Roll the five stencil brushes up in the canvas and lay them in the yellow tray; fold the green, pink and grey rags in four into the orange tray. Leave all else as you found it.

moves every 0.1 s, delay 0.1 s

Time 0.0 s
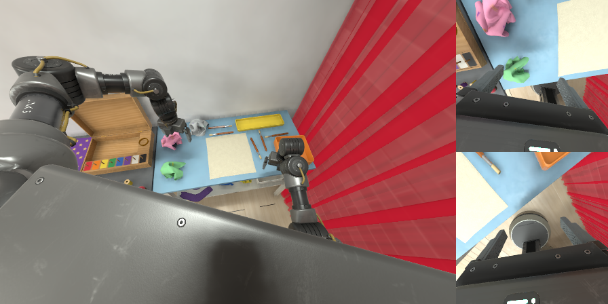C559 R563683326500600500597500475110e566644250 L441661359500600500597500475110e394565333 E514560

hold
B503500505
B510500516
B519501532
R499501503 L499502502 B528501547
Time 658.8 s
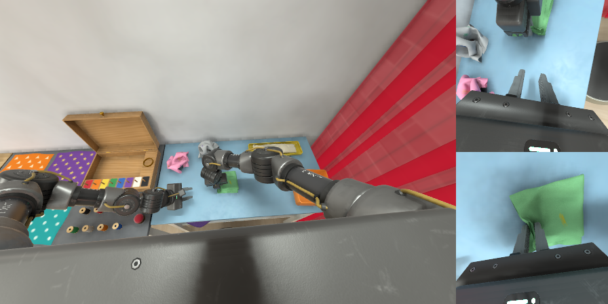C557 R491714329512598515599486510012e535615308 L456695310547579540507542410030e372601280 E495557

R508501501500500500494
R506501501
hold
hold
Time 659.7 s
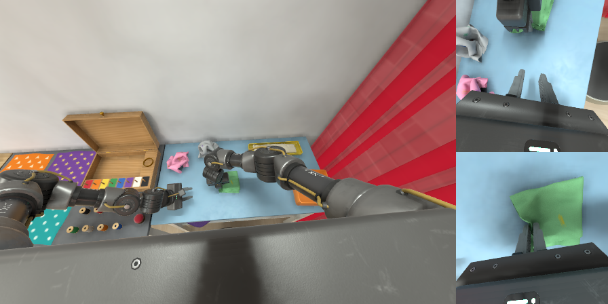C557 R493714329513598515598486510007e538615309 L456695310547579540507542410030e372602280 E495557

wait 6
R501501499
R501499499500500501500
R502496500
R502494500500500501500
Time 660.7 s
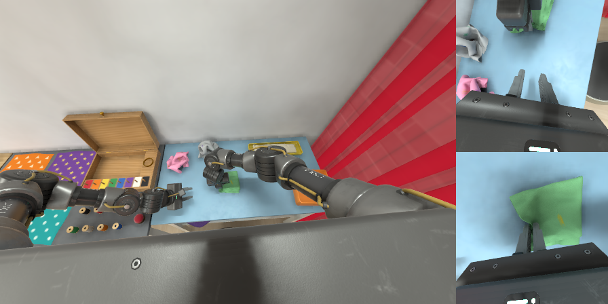C557 R494713329512598515599486510006e539615309 L456695310547579540507542410030e372601280 E495557

R502492501
R502492500500499501500
R502491500
R502492500500500502500
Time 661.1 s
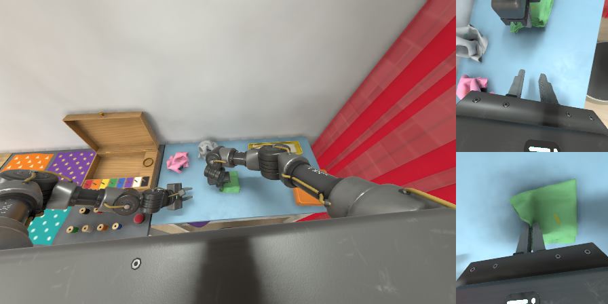C557 R495710329511598515599487510005e542614311 L456695310547579540507542410030e372601280 E495557

R502492500
R502493500499500501500
R501493500
R501495500
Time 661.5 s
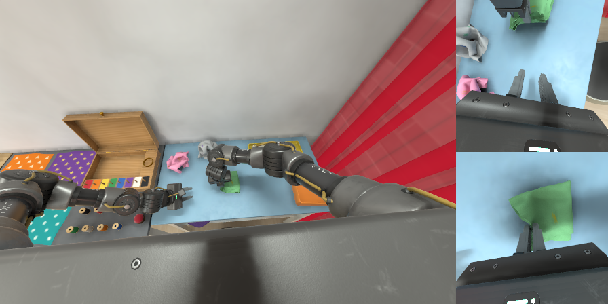C557 R495707329509598515599489511005e545614312 L456695310547579540507542410030e372601280 E495557

hold
hold
hold
R501499500
R502498500
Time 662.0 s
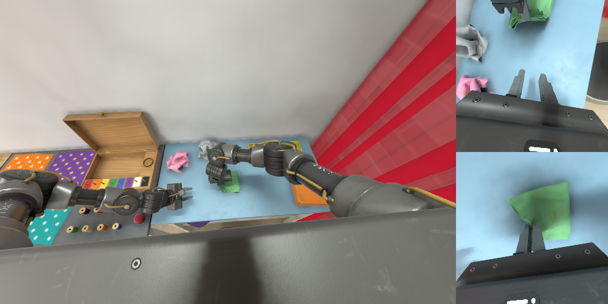C557 R495706329509599515599490511005e546613313 L456695310547579540507542410030e372601280 E495557

R504495501
R505493501
R508490501500499499500
R509487501500499498500
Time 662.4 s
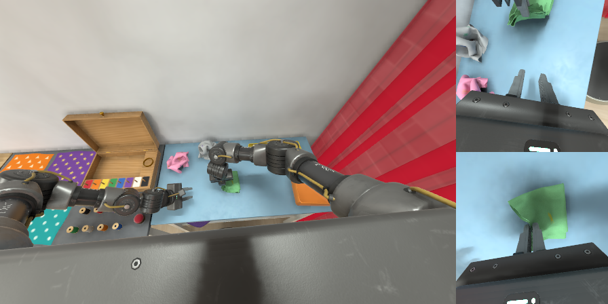C557 R497703329509598515599489511005e548613314 L456695310547579540507542410030e372601280 E495557

R511485501500499498500
R512485501500499498500
R512486502500499498500e507488510
R513486502501498498500e506483513
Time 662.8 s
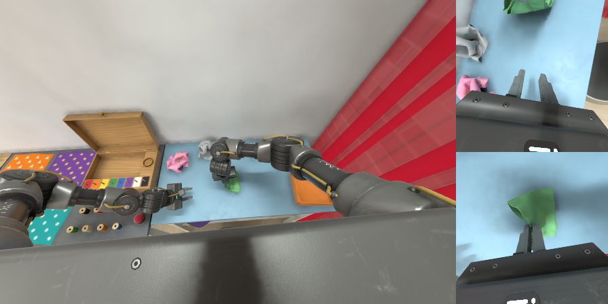C557 R502697330511598515598487512005e551611316 L456695310547579540507542410030e372601280 E495557

R514487501500498498500e506483513
R514488501500498498500e506483512
R514488502500497498500e505482512
R515488502500497497500e505481512
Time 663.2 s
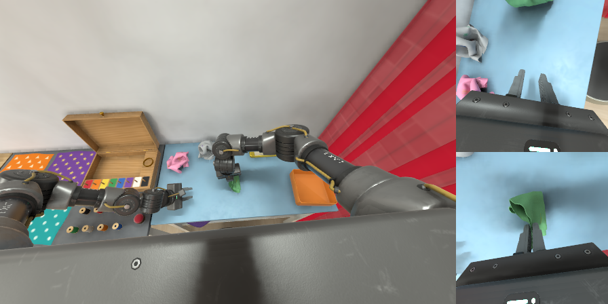C557 R508692331513598517598484515005e554604321 L456695310547579540507542410030e372602280 E495557

R515488501500497497500e506480512
R514488501500497498500e505480511
R513488501500496498500e504480510
R513489501500495497500e502479510
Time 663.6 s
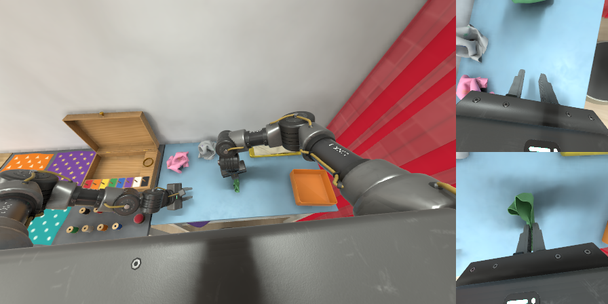C557 R514686331515597518596481520005e556596326 L456695310547579540507542409030e372601280 E495557

R514490501501494497500e501479509
R513491501501493497500e500479508
R512491501501491497500e498478507
R512491500501490496500e497480506
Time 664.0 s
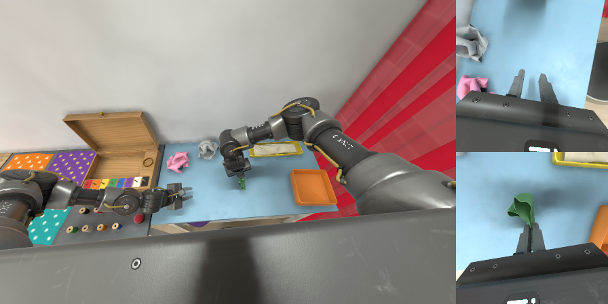C557 R519682332518596521593477529005e557587330 L456695310547579540507542410030e372601280 E495557

R513491500502490496500e499485505
R512492500502491497500e502491503
R507495500501494498500e503495502
R503498501e501499500
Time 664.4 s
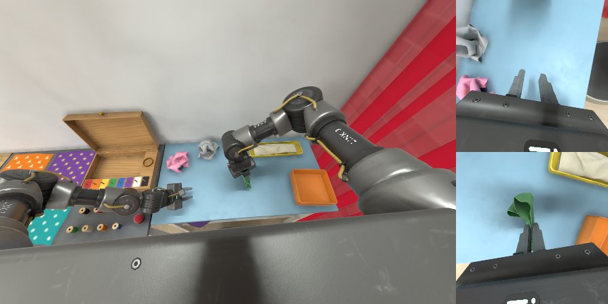C557 R524679332519595526587472541005e557580332 L456695310547579540507542409030e372601280 E495557

hold
hold
hold
R504497500500496499500
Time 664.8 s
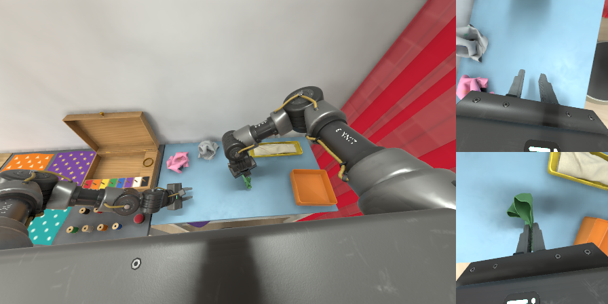C557 R524679332519595526586471541005e558580332 L456695310547579540507542410030e372601280 E495557

R509493500501492497500e499486504
R512492500502491497500e495481504
R512492500502491497500e496484503
R512492500501490496500e502489503
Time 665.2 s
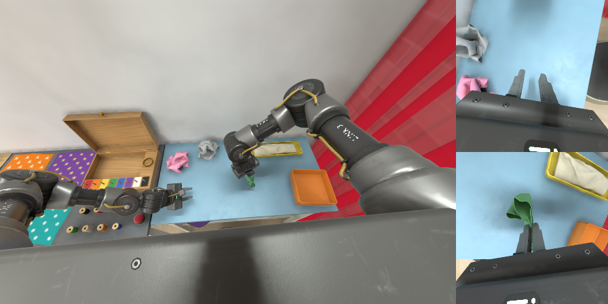C557 R528676332519593530580467550005e557576333 L456695310547579540507542410030e372602280 E495557

R512492501501490496500
R512493501502490497500
R512494501503490497500
R512496500503490497500
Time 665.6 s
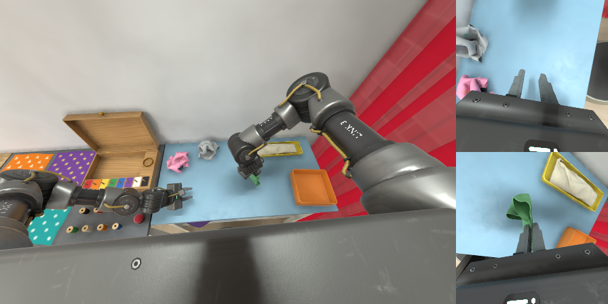C557 R533673332519592535571462560005e558572334 L456695310547579540507542409030e372601280 E495557

R512497499503491497500
R511497500503491497500
R511497500503491497500
R512497500503490498500
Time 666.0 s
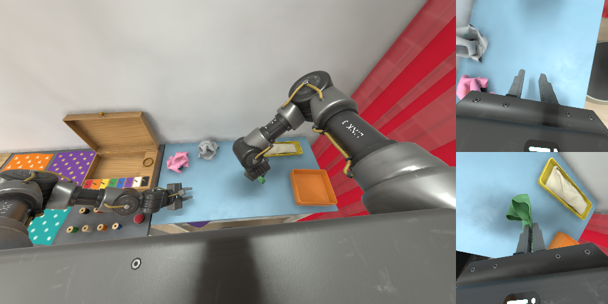C557 R538672333518589542560457567005e560571335 L456695310547579540507542410030e372601280 E495557

R512497500503490498500
R512497500503490497500
R511497500504491497500
R511497500504491497500
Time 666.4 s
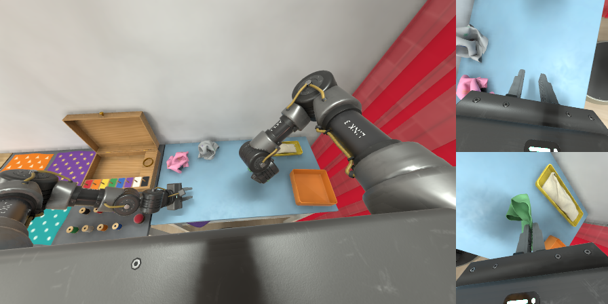C557 R543670333514587548548451573005e562571335 L456695310547579540507542410030e372601280 E495557

R511498500503490497500
R512498500503490498500
R512497500503491498500
R512497500503491497500e503500500
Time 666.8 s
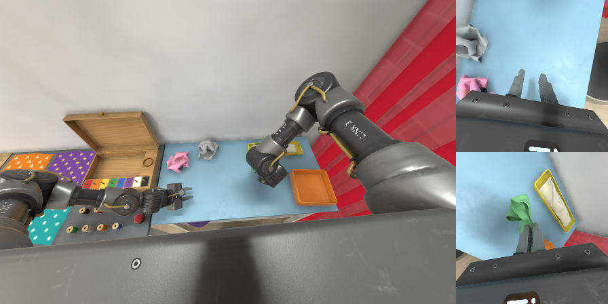C557 R548669333510584554536446577005e565572335 L456695310547579540507542409030e372601280 E495557

R510497500503491497500e502500500
R508497500503492498500e504501500
R506498500502494499500e504500499
R505499500501496499500e504500499
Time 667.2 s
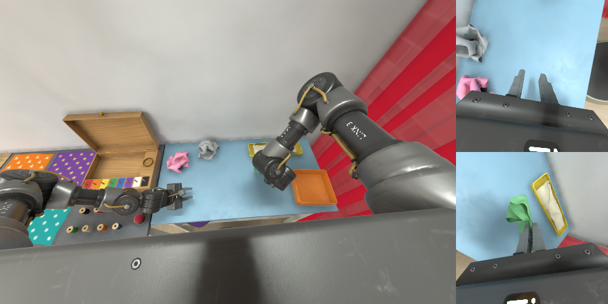C557 R552668333506581558524442578005e567572335 L456695310547579540507542410030e372601280 E495557

hold
hold
R500500500
hold
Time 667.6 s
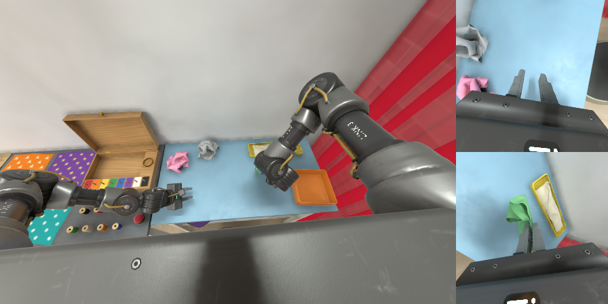C557 R552668333505581559522442578005e568572335 L456695310547579540507542410030e372601280 E495557

hold
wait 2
R501500500
R502500499
R504500499500502500500
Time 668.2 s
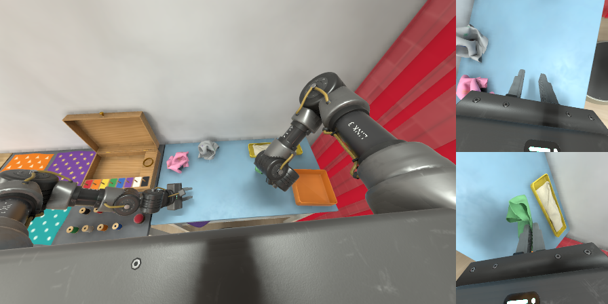C557 R553668333505581559522442578005e568572335 L456695310547579540507542410030e372601280 E495557

R507500498499503501500
R511500498499505501500
R515500498498507501500
R519500497497508501500
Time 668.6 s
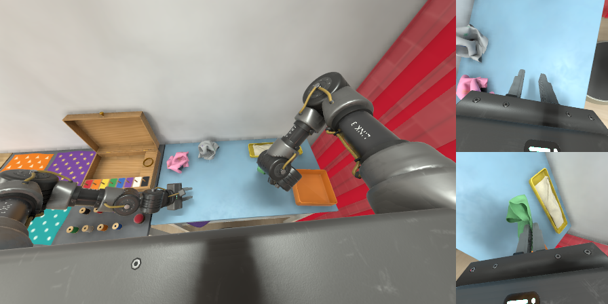C557 R556668332508581557527443577005e571572335 L456695310547579540507542410030e372601280 E495557

R521499496497509502500
R521500495497509502500
R521500496497509501500
R522500496497510501500e526493498
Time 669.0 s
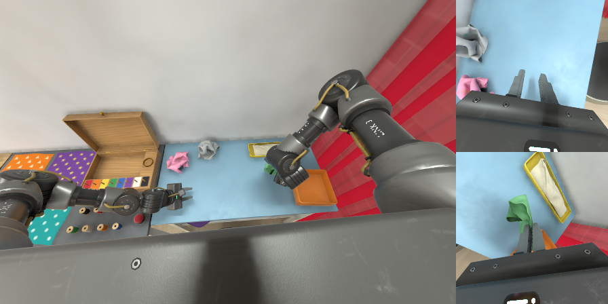C557 R565668330513584552538447576005e581570334 L456695310547579540507542410030e372601280 E495557

R522500495496510502500e529491494
R522500495497510502500e534496493
R522500496497510502500e539502487
R522500496497510501500
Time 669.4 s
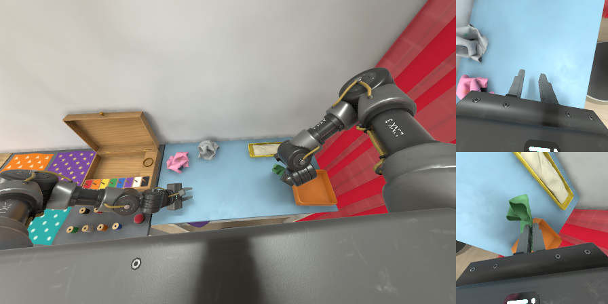C557 R574668329518587546550452572005e593567332 L456695310547579540507542409030e372601280 E495557

R521500496498510501500
R519500496498510501500
R519500496499510501500
R519500496499510500500
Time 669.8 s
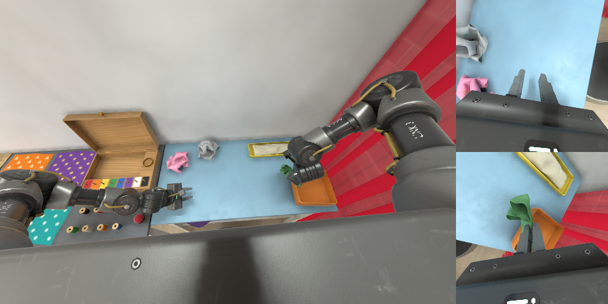C557 R583668327523589540561455565005e605567328 L456695310547579540507542410030e372601280 E495557

R519500497500510500500
R519500497500511500500e514500493
R518500496500511500500e517505490
R518500496499510499500e517505490
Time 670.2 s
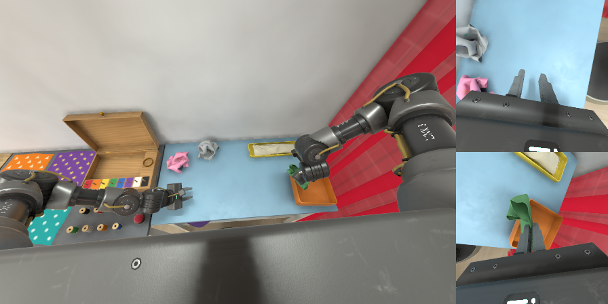C557 R591669326529589536571455555005e611567325 L456695310547579540507542410030e372601280 E495557

R518501496499510499500e514501493
R518501497500510500500e511496494
R519501497500510500500e511497492
R518500496500510499500
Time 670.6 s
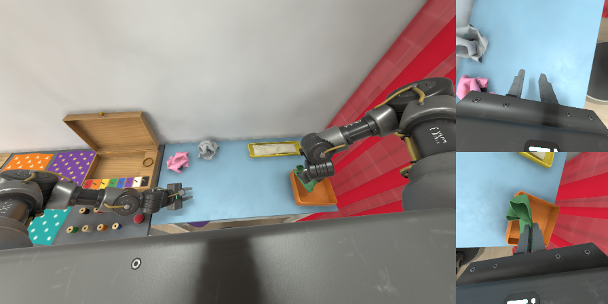C557 R598669324534589530578455544005e617567321 L456695310547579540507542409030e372601280 E495557

R518500496500510500500
R519500496500510500500
R520501497500510499500
R520502497500509498500
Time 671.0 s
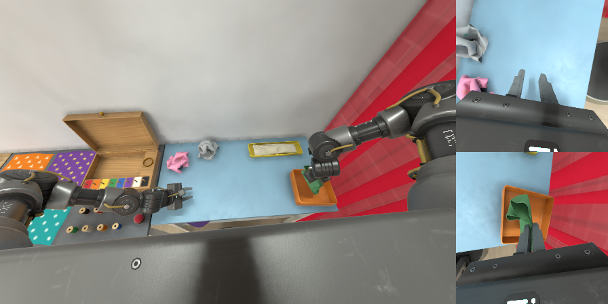C557 R606669323539589525583455532005e623566317 L456695310547579540507542410030e372601280 E495557

R520502498500509498500
R522502498501508497500
R523502499501508497500
R523503498501508497500
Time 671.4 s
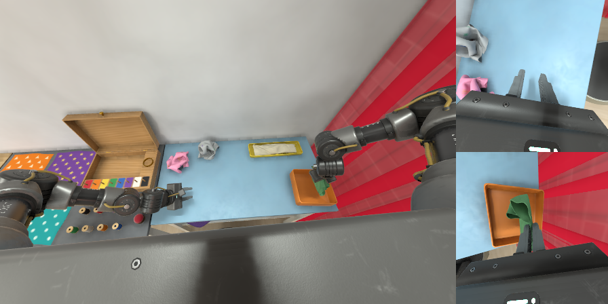C557 R615670322545587520585452521004e627566314 L456695310547579540507542409030e372601280 E495557

R521504499502507497500e512507489
R519506499502507496500
R518508499501507496500
R513510499501505497500
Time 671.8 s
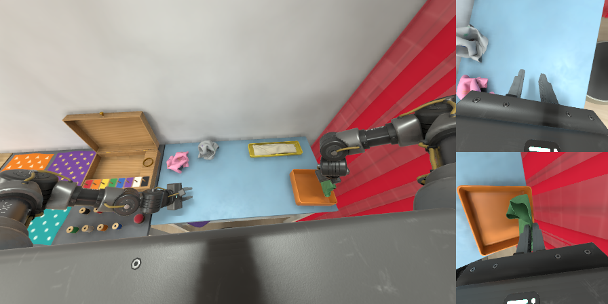C557 R624672321551584517584447511004e631569311 L456695310547579540507542410030e372601280 E495557

R510510499502504497500
R507509500501504497500
R504507500501503498500
R502504500
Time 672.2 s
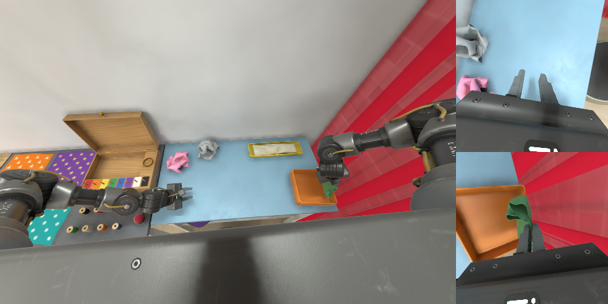C557 R628676321555582515582444505004e630572311 L456695310547579540507542410030e372601280 E495557

R501502500500501499500
hold
R499500500500500500500
hold
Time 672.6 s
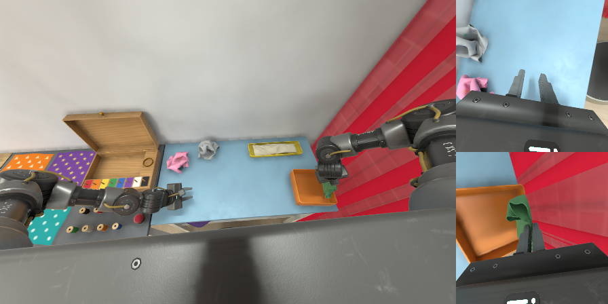C557 R629677321556581514582443504004e628573311 L456695310547579540507542410030e372601280 E495557

hold
hold
hold
hold
hold
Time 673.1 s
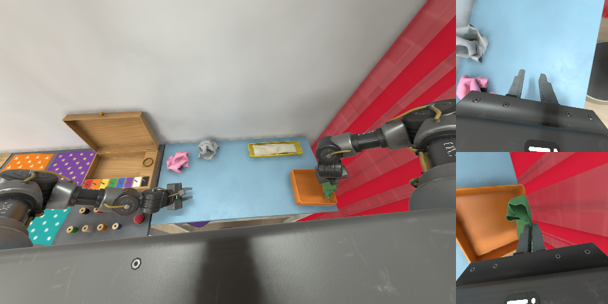C557 R628677321556582514582443504004e629573311 L456695310547579540507542410030e372601280 E495557

R500501500
R501504500
R501507500e500508497
R501509501501501499500e500512496
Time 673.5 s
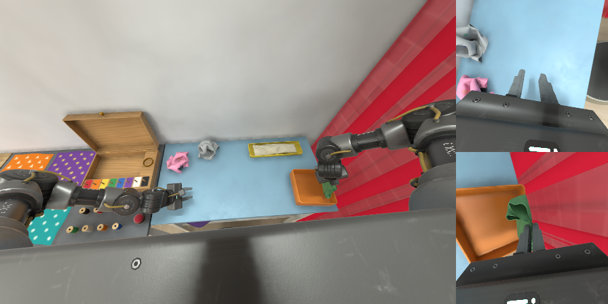C557 R629678321556582514582443504004e629574311 L456695310547579540507542410030e372601280 E495557

R501511501e499513496
R501512501
R501512501
R501512501501501500500
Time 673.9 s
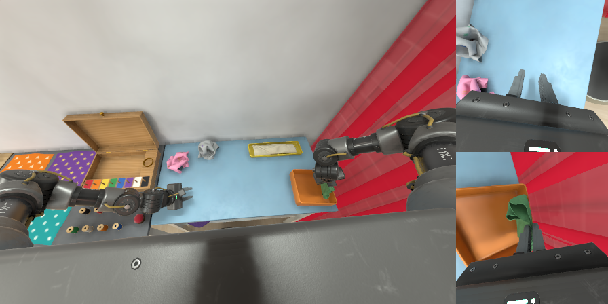C557 R629683322557581514582442502004e628579310 L456695310547579540507542410030e372602280 E495557

R500512501e498512497
R498512501e500512496
R497511501500501502500e502510494
R494510500500502504500e504507493
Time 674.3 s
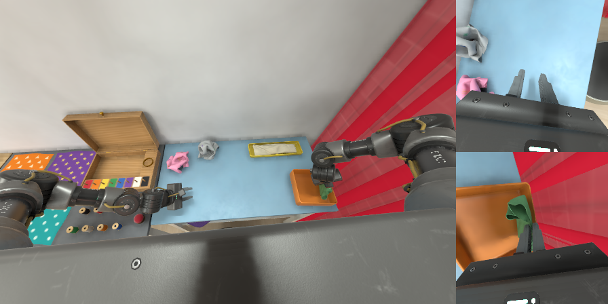C557 R629688322557581514582442501004e628583309 L456695310547579540507542409030e372601280 E495557

R492510499500501505500e505505493
R490509500501500505500e504506493
R490509500501500505500e504506493
R490508500500500505500e503504495
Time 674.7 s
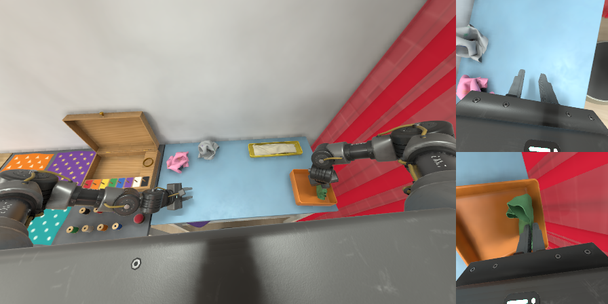C557 R626692322552584514585447500004e629586306 L456695310547579540507542410030e372601280 E495557

R489507499500500505500
R489507500500500505500
R489508500500500505500
R489508500500500505500
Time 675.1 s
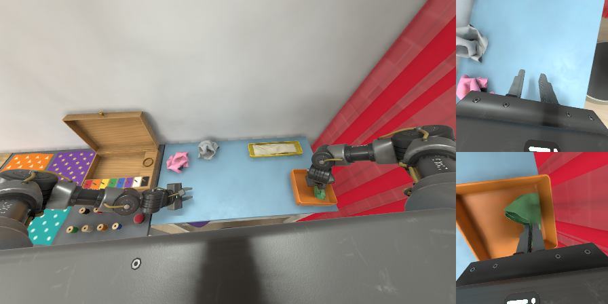C557 R621695322546588514588453500004e630587305 L456695310547579540507542409030e372601280 E495557

R489509499500500505500
R490510499500500506500
R491510500500500506500
R491509500500500505500
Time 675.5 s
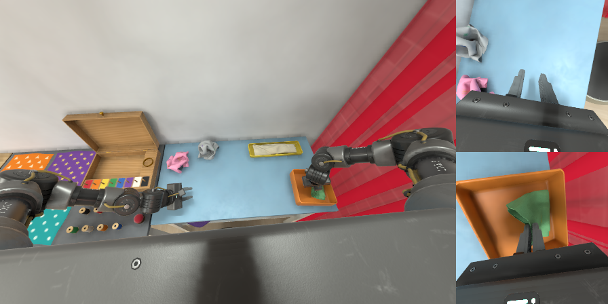C557 R617699322540591514592460500004e630589304 L456695310547579540507542409030e372601280 E495557

R490509500500500505500
R490510500500500506500
R491510500500500507500
R493511499500500507500
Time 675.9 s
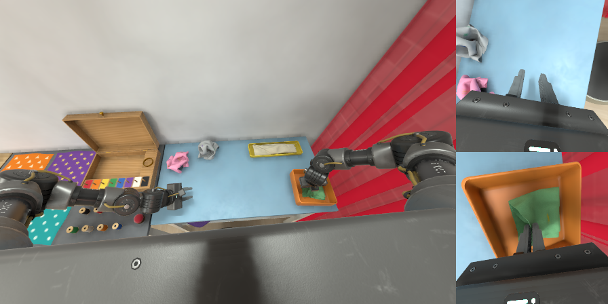C557 R613703322533594513594467499004e631590302 L456695310547579540507542409030e372601280 E495557

R494511499501500507500
R495510500501500506500
R496507501500500505500
R497505500500500504500
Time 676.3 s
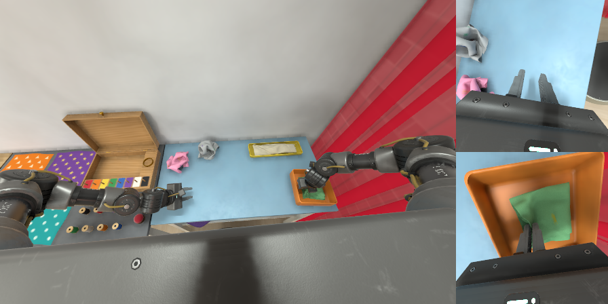C557 R610708322524596514597476499004e632591300 L456695310547579540507542410030e372601280 E495557

hold
R499501499
hold
hold
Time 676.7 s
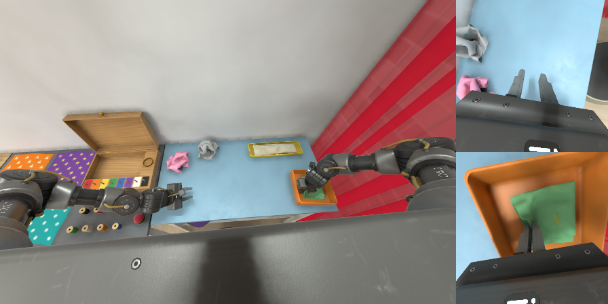C557 R609709322520597514598480499004e633592299 L456695310547579540507542410030e372601280 E495557

hold
R497499501500500502508
R493499501500500503515
R492499500500500504500
R493500499500500504505e500497501
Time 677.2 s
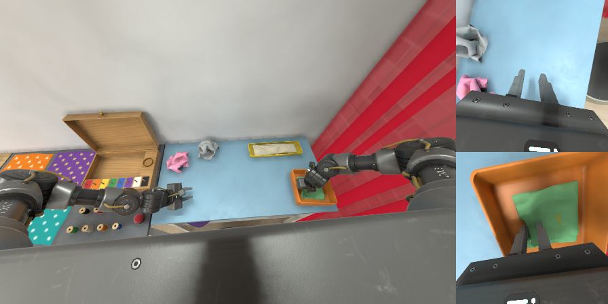C557 R607709322518597514598482499019e633592299 L456695310547579540507542410030e372601280 E495557

R495500500500500503500e500497501
R496500501500500502500
R497500500
R499499499
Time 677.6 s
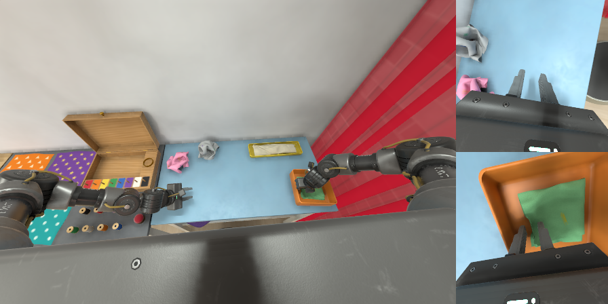C557 R605710322514598514599486499024e633591299 L456695310547579540507542410030e372602280 E495557

hold
R500498500
R500494500
R499489500500500499500
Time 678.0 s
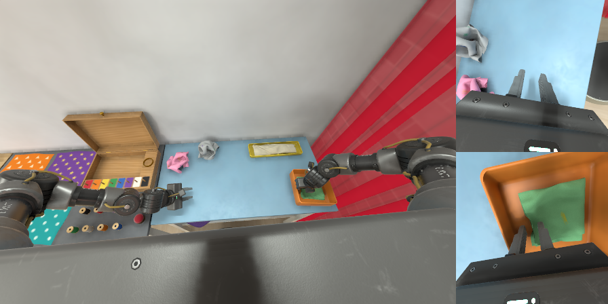C557 R605709322514598514599486499024e633591299 L456695310547579540507542410030e372602280 E495557

R499485500500500498500
R499482500
R498481500500500498500
R497482500500500498500
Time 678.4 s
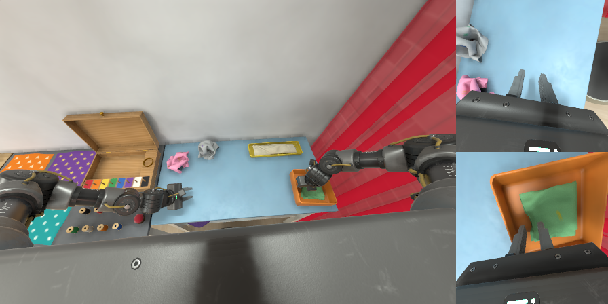C557 R605702322516598514599484499024e635588299 L456695310547579540507542410030e372602280 E495557

R495482500500500498500
R494482499500500498503
R494482499500500497500e495492510
R493483499499500497503
